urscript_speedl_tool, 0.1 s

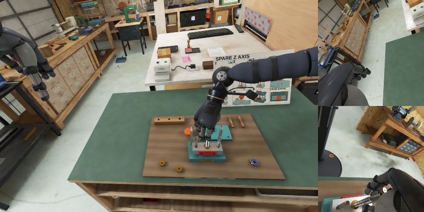R 132 481 367, 0 100 1, -64 1 -77, 17, tips 15 31 125, 24 62 125, 6 63 126, -10 40 66, -22 39 59. L -287 149 300, 0 100 0, 44 0 -90, 96, tips 15 12 123, 21 -106 124, 4 -106 125, -13 -107 122, -28 -104 102. Base. Camera 646, -9 64 76, 99 13 0

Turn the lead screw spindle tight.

speedl(in_tool([-0.004, 0.002, -0.003, 0.02, -0.02, -2.00]), a=5) # right
rq_move(208) # right
set_thumb([0.000, 0.000, 0.000]) # right
set_index([0.000, 0.000, 0.000]) # right
set_middle([0.000, 0.000, 0.000]) # right
set_ring([0.000, 0.000, 0.000]) # right
set_little([0.000, 0.000, 0.000]) # right
speedl(in_tool([0.000, 0.000, 0.000, 0.00, 0.00, 0.00]), a=5) # left
rq_move(0) # left
set_thumb([0.000, 0.000, 0.000]) # left
set_index([0.000, 0.000, 0.000]) # left
set_middle([0.000, 0.000, 0.000]) # left
set_ring([0.000, 0.000, 0.000]) # left
set_little([0.000, 0.000, 0.000]) # left
set_base([0.000, 0.000, 0.00])
